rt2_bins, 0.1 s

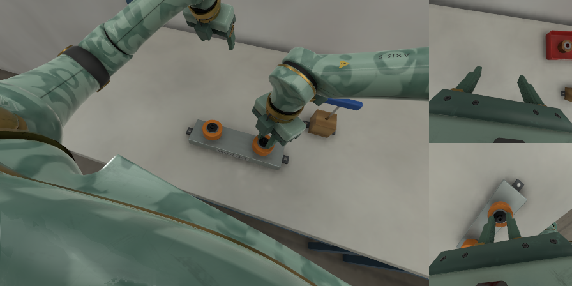R 399 22 924, 0 0 -100, -50 -87 0, 24. L 574 263 1023, 48 3 -88, 4 -100 -1, 79. Base. Camera 125 31 1348, 41 22 -88, 47 -88 0

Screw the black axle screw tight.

0 128 128 128 128 128 128 255 128 128 128 128 128 128 71 128 128 128
